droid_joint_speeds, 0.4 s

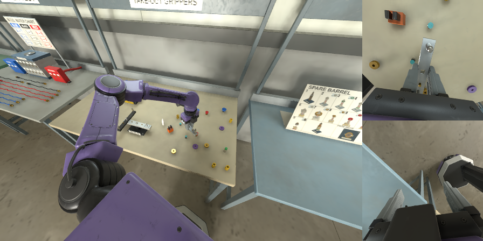R joints 145 106 52 126 32 143 -108, 351 -430 221, 0 0 -100, -97 25 0, 94. L joints 108 49 54 96 -57 -80 -47, 529 265 89, 0 0 -100, 94 -35 1, 24. Torso joints 735. Base. Head 34 48. Camera 115 44 668, 55 37 -75, 56 -83 0

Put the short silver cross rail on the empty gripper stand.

[0.00, 0.00, 0.00, 0.00, 0.00, 0.00, 0.00, 0.00, 0.20, 0.71, -0.04, 0.33, -0.11, -0.31, -0.90, 1.00, 0.001, 0.000, 0.000, 0.000, 0.00, 0.00]
